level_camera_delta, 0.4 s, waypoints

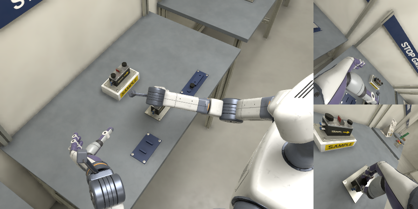R -6 1097 783, 0 100 0, 16 0 99, 16, tips 13 31 124, 25 62 126, 6 61 125, -10 43 56, -22 42 51. L -191 732 413, 15 25 96, 92 -39 -4, 96, tips 15 12 123, 21 -106 124, 4 -106 125, -13 -107 122, -28 -104 102. Camera 1175, 0 82 58, 100 0 0

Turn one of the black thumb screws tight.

R499500499500501499486t506509497i497492497m500496498r500500500l500500500 L500500500
